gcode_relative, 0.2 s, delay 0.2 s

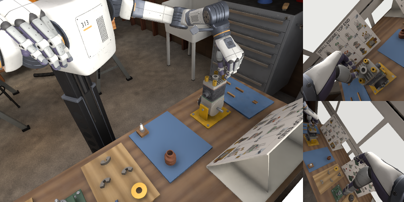R 292 -344 495, 0 0 -100, 100 0 0, 96, tips 15 -12 123, 21 106 124, 4 106 125, -13 107 122, -28 104 102. L 617 87 216, 0 1 -100, -75 66 0, 1, tips 15 -35 124, 16 -58 125, 6 -44 72, -10 -40 63, -21 -40 58. Base. Camera 659 -577 668, -37 65 -67, 91 41 -10

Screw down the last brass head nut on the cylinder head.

T2 G91 G1 X0.2 Y0.1 Z0.2 A0.1 B0.1 C-7.5 S0.6
T2 M100 (middle) 0.0 -0.1 -1.7
T2 M100 (ring) 0.1 0.1 -1.9
T2 M100 (little) -0.3 -0.2 -0.9
